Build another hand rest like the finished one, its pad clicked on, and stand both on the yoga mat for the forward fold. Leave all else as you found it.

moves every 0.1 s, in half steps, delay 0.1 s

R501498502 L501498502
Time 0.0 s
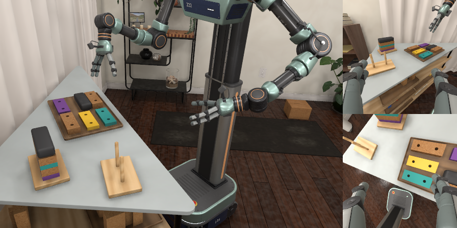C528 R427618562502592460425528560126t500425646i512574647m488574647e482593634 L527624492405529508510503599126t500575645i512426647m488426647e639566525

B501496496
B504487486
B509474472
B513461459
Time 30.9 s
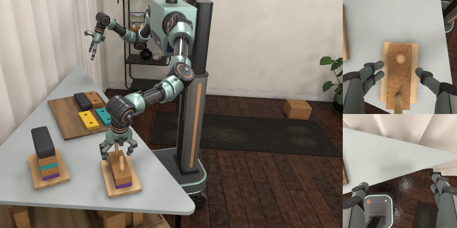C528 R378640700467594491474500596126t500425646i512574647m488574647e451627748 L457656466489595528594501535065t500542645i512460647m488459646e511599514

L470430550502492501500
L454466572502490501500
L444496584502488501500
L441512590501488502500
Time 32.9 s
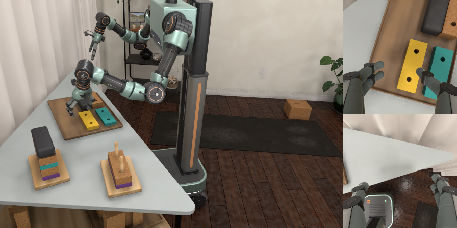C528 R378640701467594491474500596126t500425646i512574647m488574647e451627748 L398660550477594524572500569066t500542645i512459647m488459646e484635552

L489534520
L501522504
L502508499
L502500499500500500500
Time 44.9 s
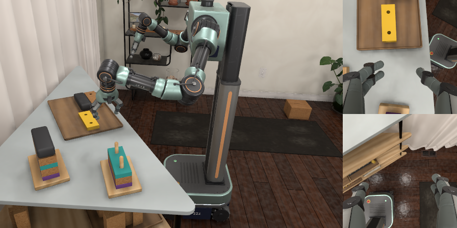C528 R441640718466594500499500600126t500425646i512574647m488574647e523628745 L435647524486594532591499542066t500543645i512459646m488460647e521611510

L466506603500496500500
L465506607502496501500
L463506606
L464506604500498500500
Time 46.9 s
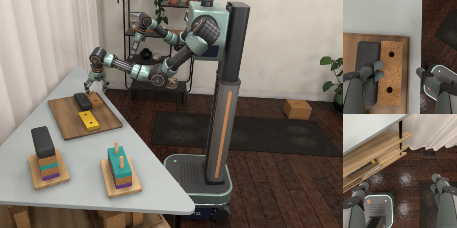C528 R441640718466594500499500600126t500425646i512574647m488574647e523627745 L403664615482593531587500550066t500543645i512459646m488459647e491628591

hold
hold
hold
L501498496
L502498494
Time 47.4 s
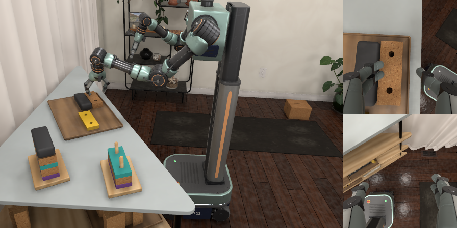C528 R441641718466594500499500600126t500425646i512574647m488574647e523627745 L403664615482593531587500550066t500543645i512459646m488459647e491628591

hold
hold
hold
L499512498
L495522495
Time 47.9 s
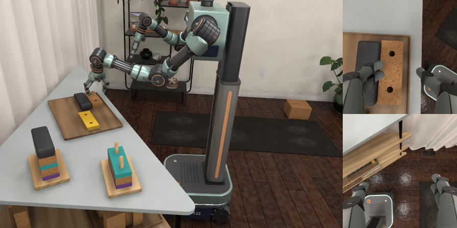C528 R441640718465594500499500600126t500425646i512574647m488574647e523627745 L403664615482593531587500550066t500543645i512459646m488459647e491628591

L488516491
L479506486
L476498483
L477498484
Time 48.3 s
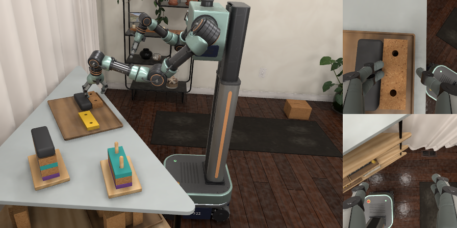C528 R441640718465594500499500600126t500425646i512574647m488574647e523627745 L400668613482593531587500550066t500543645i512459646m488460647e489627589

L479498484m500499500
L481498487
L493494504
L505490520
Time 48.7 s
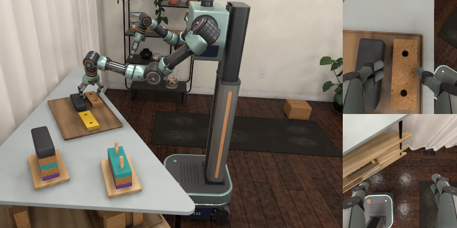C528 R441640718465594500499500600126t500425646i512574647m488574647e523627745 L395668610482593531587500550066t500543645i512459646m488460646e484624586

L513488530
L512490526
hold
L503496503
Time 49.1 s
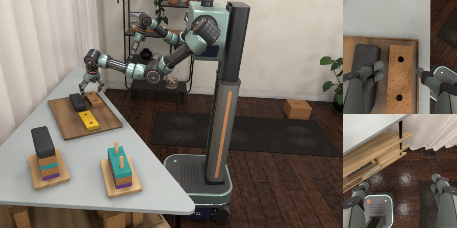C528 R441640718465594500499500600126t500425646i512574647m488574647e523627745 L396666615482593531587500550066t500543645i512459646m488459646e485624589

hold
hold
L502516499
L501532498
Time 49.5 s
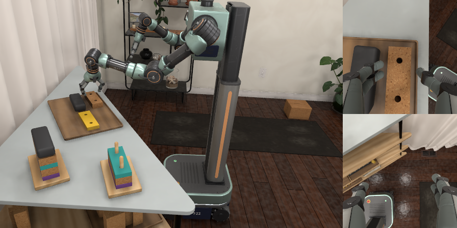C528 R441640718466594500499500600126t500425646i512574647m488574647e523627745 L396666616482593531587500550066t500543645i512459646m488459646e485624590

L501540496
L499530498
L502518499
L502506499
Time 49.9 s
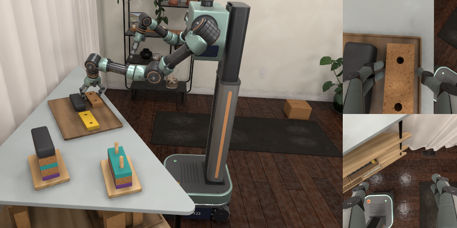C528 R441640718465594500499500600126t500425646i512574647m488574647e523627745 L396673616482593531587500550066t500543645i512459646m488459646e485624589

hold
hold
Lt500496500i500504500m500504500
Lt500495500i500505500m500505500
Lt500495500i500505500m500505500
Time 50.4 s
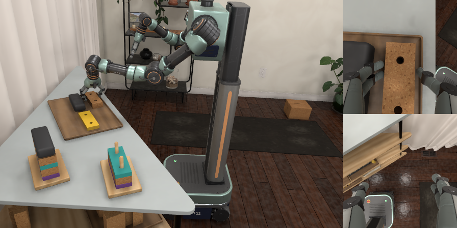C528 R441640718465594500499500600126t500425646i512574647m488574647e523627745 L396674616482593531587500550065t500542645i512460647m488460647e486624589

Lt500495500i500505500m500505500
Lt500495500i500505500m500505500
Lt500501500i500501500m500501500
Lt500488498i500508499m500508499
Lt500475494i500518496m500518496
L502494499t500466488i500525493m500525493
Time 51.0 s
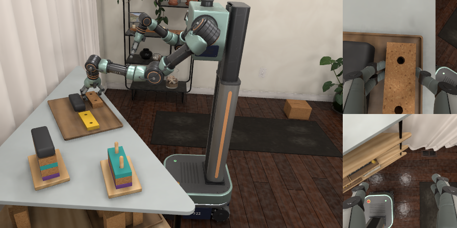C528 R441640718465594500499500600126t500425646i512574647m488574647e523627745 L396674616482593531587500550054t500536645i512465647m488465647e486624589

L502472499t500468489i500525493m500525493
L503446495t500467489i500527493m500527493
L510424480t500468489
L520414458
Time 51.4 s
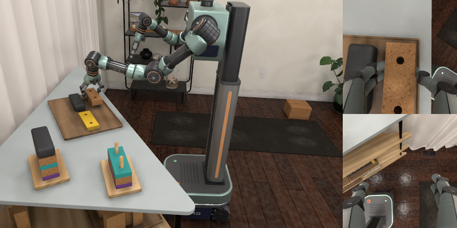C528 R441641718466594500499500600126t500425646i512574647m488574647e523627745 L396667615482593531587500550052t500534645i512466646m488466646e485624589

L530434427500502500500
L540460403500504500500
L546478390501506498500
L544480390
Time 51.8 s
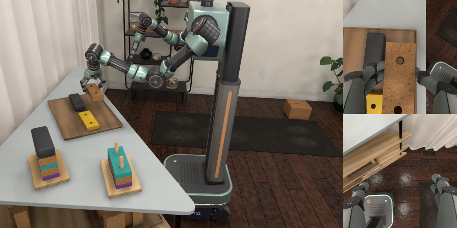C528 R441641718466594500499500600126t500425646i512574647m488574647e523627745 L402655600482593531587501549052t500534645i512466646m488466646e487627582

L544480392501504498500
L546480390500504500500
L545480392500504500500
L545480392500504500500
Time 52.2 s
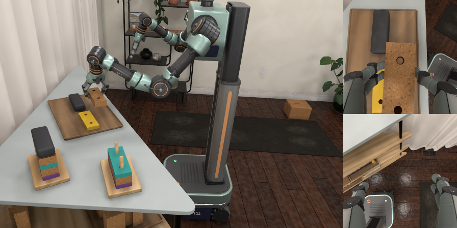C528 R441640718465594500499500600126t500425646i512574647m488574647e523627745 L411652577483593532589500546052t500534645i512466646m488466646e492631563

L544478390500504500500
L546478390501504498500
L545478394501504498500
L545480392500504500500
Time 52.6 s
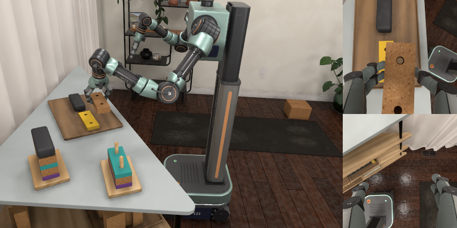C528 R441640718465594500499500600126t500425646i512574647m488574647e523627745 L420647555484593533590500544052t500534645i512466646m488466646e500628540

L545480392500504500500
L545478392500504500500
L545478394500504500500
L545478392500504500500
